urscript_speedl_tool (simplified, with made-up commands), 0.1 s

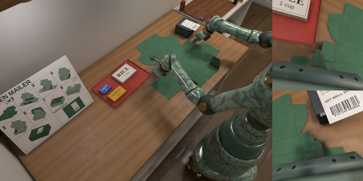R 396 957 1108, -41 88 25, 70 13 70, 0. L 117 957 823, -27 87 41, 69 -12 71, 0. Base. Camera 989, 0 81 59, 100 0 0

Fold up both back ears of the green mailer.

right: speedl(in_tool([0.035, -0.093, -0.069, 0.00, 0.00, 0.00]), a=5)
right: rq_move(254)
left: speedl(in_tool([0.036, 0.095, -0.069, -0.02, -0.02, -0.02]), a=5)
left: rq_move(255)
set_base([0.000, 0.000, 0.00])
